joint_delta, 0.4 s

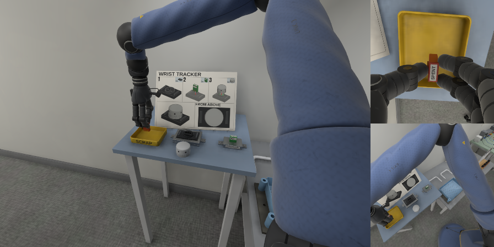R joints -40 144 42 105 -66 33 20, 750 -299 965, 0 0 -100, -65 76 0, 12, tips 0 -17 176, 15 17 177, -15 17 177. Torso joints 487. Head -37 30. Camera 128 -60 1328, 69 -52 -50, -60 -80 0

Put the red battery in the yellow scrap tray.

R469483532503478473499488t500509496i500492497m500492497
